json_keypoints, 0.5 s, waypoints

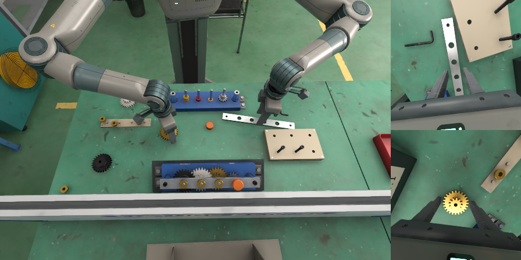R 566 -184 13, 0 0 -100, -96 -29 0, 92. L 587 205 43, 0 0 -100, 94 -35 0, 47. Base. Camera 933 -126 736, -44 7 -90, 18 98 -1
{"right": {"points": [566.6, -184.4, 132.8, 619.7, -168.4, 12.6, 512.6, -200.5, 13.0]}, "left": {"points": [586.6, 205.6, 163.4, 618.3, 193.7, 43.5, 555.8, 216.8, 43.2]}, "base": [0.0, 0.0, 0.000]}

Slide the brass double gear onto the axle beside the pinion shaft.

{"right": {"points": [565.9, -184.0, 134.8, 607.3, -171.7, 14.8, 524.8, -196.5, 14.8]}, "left": {"points": [586.7, 205.6, 163.4, 618.3, 193.7, 43.5, 555.8, 216.9, 43.3]}, "base": [0.0, 0.1, 0.000]}
